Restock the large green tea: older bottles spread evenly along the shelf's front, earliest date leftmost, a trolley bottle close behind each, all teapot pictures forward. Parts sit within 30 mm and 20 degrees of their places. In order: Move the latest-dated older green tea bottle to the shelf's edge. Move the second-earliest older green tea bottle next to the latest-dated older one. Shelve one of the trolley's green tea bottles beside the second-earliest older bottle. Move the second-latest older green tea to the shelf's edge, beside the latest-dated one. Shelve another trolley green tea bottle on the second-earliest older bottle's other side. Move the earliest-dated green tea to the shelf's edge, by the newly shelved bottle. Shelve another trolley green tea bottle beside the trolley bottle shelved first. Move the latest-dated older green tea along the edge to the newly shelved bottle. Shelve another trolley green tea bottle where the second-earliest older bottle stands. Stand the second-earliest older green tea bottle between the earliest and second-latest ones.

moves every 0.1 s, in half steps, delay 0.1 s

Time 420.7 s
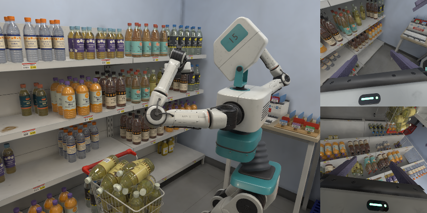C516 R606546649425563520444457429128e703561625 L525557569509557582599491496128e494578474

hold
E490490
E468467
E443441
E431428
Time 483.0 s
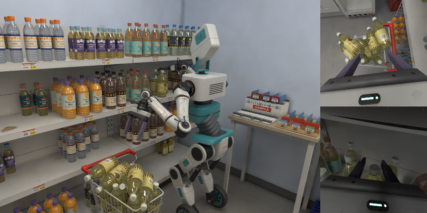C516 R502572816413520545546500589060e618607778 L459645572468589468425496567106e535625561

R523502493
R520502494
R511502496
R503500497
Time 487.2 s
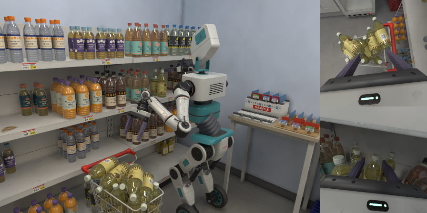C516 R517572805411516544544500590066e631611777 L459645572468589468425496567106e535625561

R532494409508494512500
R505498406506500507500
R482500409501510503500
R460498414499516502500
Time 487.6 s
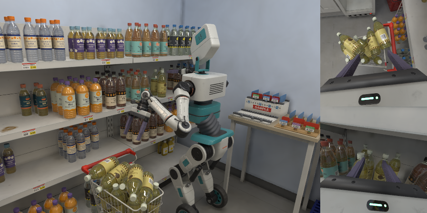C516 R522572785410508543543500590066e638617773 L459645572468589468425496567106e535625561

R447498419500518500500
R439498422500520500500
R436498427500522500500e351480466
R432500447500524500500e369472459
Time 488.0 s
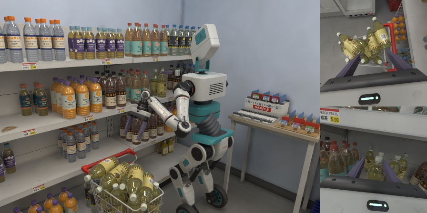C516 R510572767417508556556500583066e607619770 L459645572468589468425497567106e535625561

R425500473500526500500e391472455
R419500505500524500500e419472461
R415500532500520500500
R416502554500512500500
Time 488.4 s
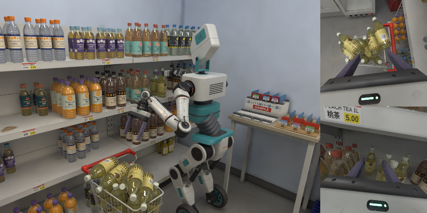C516 R493571764430507571571500570066e582612761 L459645572468589468425497567106e535625561

R418502566501504498500
R420500571500500500500e488478501
R421500574e488476501
R422502575e484472497
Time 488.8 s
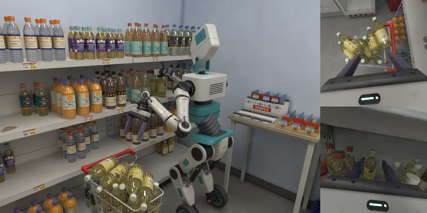C516 R474571778434507574575500567066e575607758 L459645572468589468425496567106e535625561

R428502573e481472494
R443500558e485474495
R460502539
R479502521
